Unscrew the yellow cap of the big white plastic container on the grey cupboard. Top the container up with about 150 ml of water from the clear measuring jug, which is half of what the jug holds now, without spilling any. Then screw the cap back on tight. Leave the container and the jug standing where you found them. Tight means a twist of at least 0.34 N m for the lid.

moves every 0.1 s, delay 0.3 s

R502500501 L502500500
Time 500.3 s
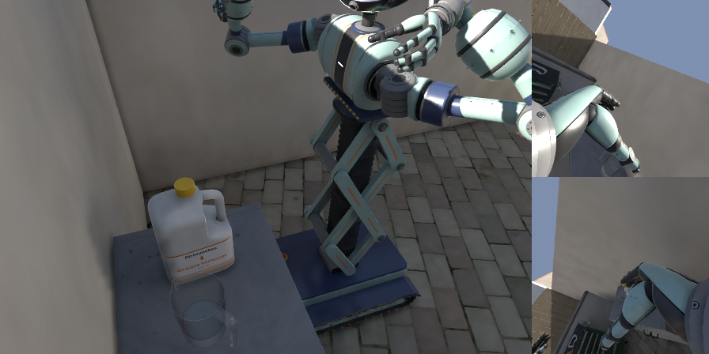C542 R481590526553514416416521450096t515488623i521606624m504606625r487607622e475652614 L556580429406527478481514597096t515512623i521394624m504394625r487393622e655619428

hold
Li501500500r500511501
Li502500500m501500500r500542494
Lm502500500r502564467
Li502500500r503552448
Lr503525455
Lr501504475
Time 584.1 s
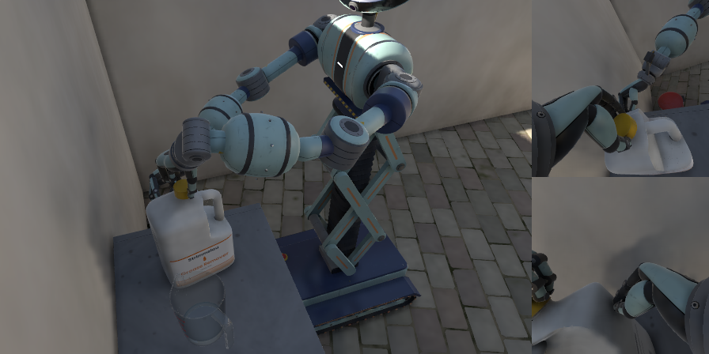C542 R433681422512535407401500487000t514541623i521551625m504550625r488551622e490660544 L451653411500600500571500429042t515482624i524424626m506425626r490457556e543626416

L503501501499484500500t500503500i499497500m500497500
L502500501500472500500t500507500i499493500m500492500r500501503
L503498501501467501500t500507500r500501505
L503497501500465501500i500497500m500496500r500501505
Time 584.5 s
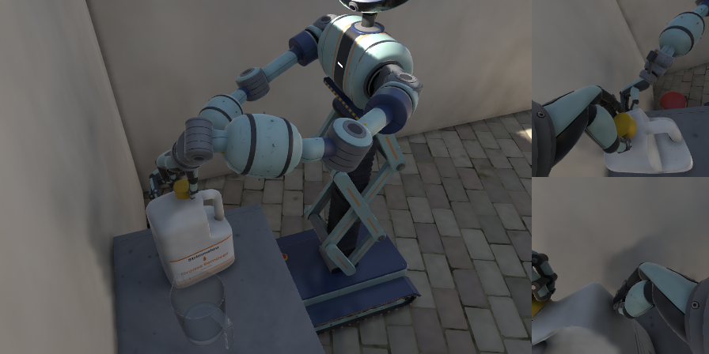C542 R433681422512535407401500487000t514541623i521551625m504550625r488551622e490660544 L451654411500600500579500438046t515483624i524422626m506423626r490457556e547627413

L502498502500463501500r500501506
L501499502501461501500r500501505
L502499502501460500500r500501504
L502499502501460500500
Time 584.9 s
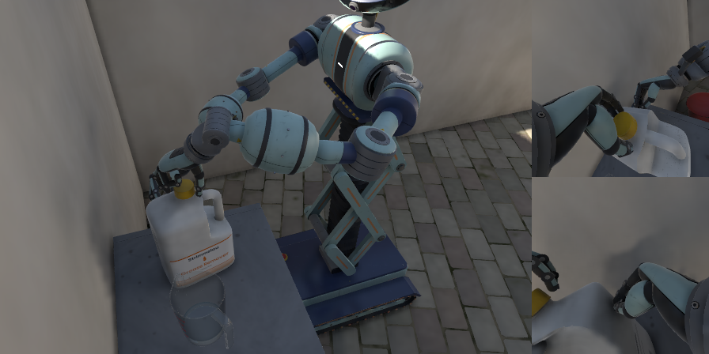C542 R433681422512535407401500487000t514541623i521551625m504550625r488551622e490660544 L451654411500600499599500487058t515489624i524416626m506416626r490459562e557626408

L501499502501458500500
L502499502500455500500
L502499502500452500500
L502499502500449500500
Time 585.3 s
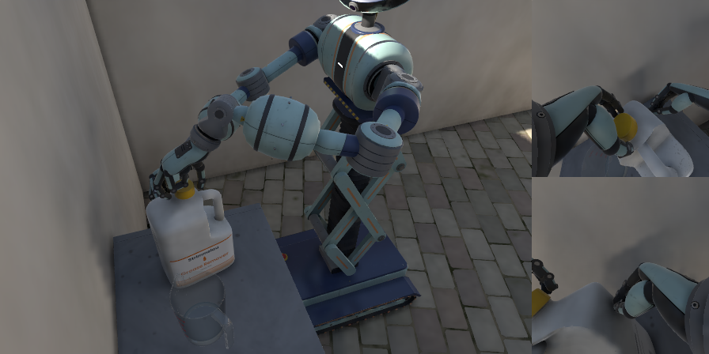C542 R433681422512535407401500487000t514541623i521551625m504550625r488551622e490660544 L451654411500600500588500547058t515490624i524416626m506417626r490460566e557622408

L502499502501447500500e451492536
Rt501504499i499497499 L502500503501446500500
L503499503500450500500
L504501503500460499500
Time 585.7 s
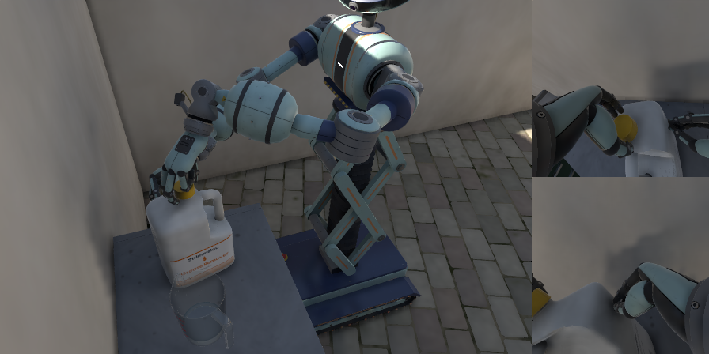C542 R433681422512535407401500487000t514541623i521551625m504550625r488551622e490660544 L451653411499600500531500595058t515490624i524416626m506417626r490460566e544618417

L504501502500468499500
Rt501503499i500497499 L505501502501472499500
L506501503501479500500
L506500503500490500500
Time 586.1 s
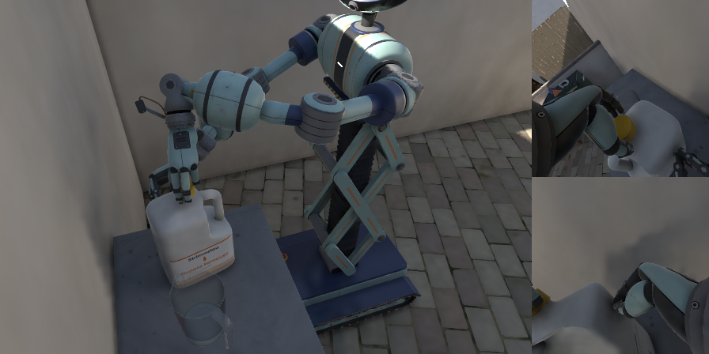C542 R433681422512535407401500487000t514541624i521551626m504550625r488551622e491660544 L450653411499600500469500595058t515490624i524416626m506417626r490460566e529618431

Ri500497499
hold
L507501502
Lt500496501i500503500m500504500
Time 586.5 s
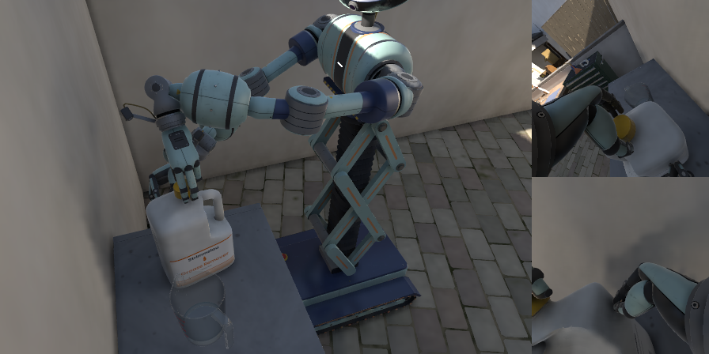C542 R433681422512535407401500487000t514541624i521551626m504550625r488551622e491660544 L450653411499600500451500587058t515490624i524416626m506417626r490460566e524618437

L506501503500501500500t500494501i500505500m500505500
Lt500495500m500506500
L506500502500502499500t500496500i500505500m500506500
Lt500496500i500505500m500506500
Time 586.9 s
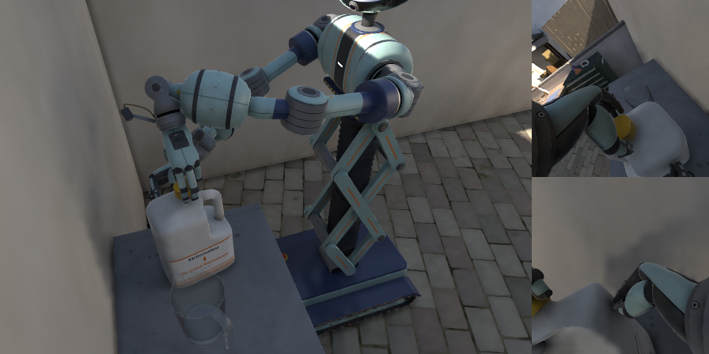C542 R433681422512535407401500487000t514541623i521551626m504550625r488551622e491660544 L450653411499600500452500588053t515487625i524419626m506420626r490460566e524618437

L505500502500501500500t500501500i500505500m500506500
L505500502500502500500i500506500m500506500
Li500506499m500501499
L504501502501509500500t500498500i500501500m500502499
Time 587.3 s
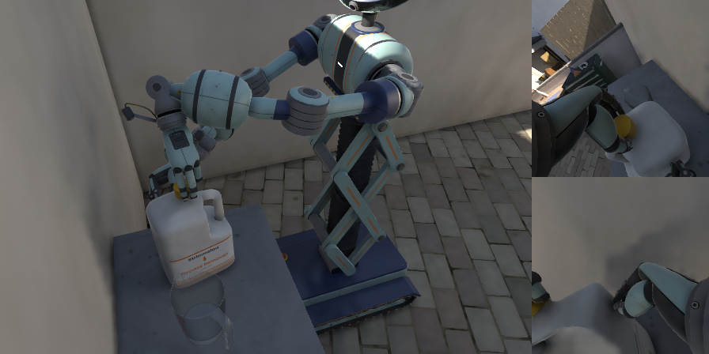C542 R433681422512535407401500487000t514541623i521551626m504550625r488551622e490660544 L451653411500600500454500589044t515484625i524425626m506426626r490460566e525618436

L503501502501521501500t501485498i499506499m500507498r500500499e506501491
L501500502500530501500t502473494i499512497m500513496r500500497
L501500501500536500500t502466490i498518495m500517494
L501500501500541500500t501474493i498514496m500514495r500500497e521503479
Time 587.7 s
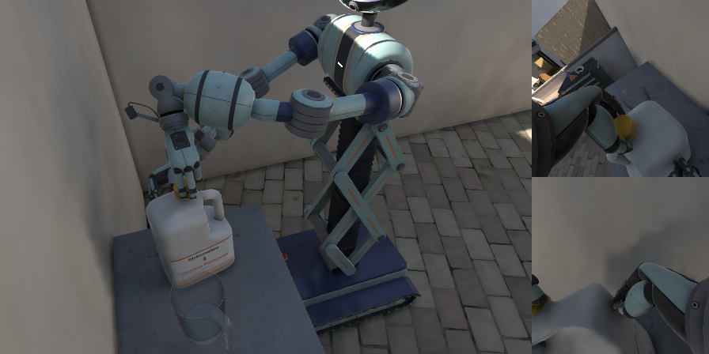C542 R433681422512535407401500487000t514541623i521551626m504550625r488551622e490660544 L451654411500600500469500595042t515484625i524426626m506428625r490460566e529618431

L501500501500543500500t501478495i498512497m500512496r500500497
L501500501501542500500
L502500501501529501500r500500497
L502500501500512501500
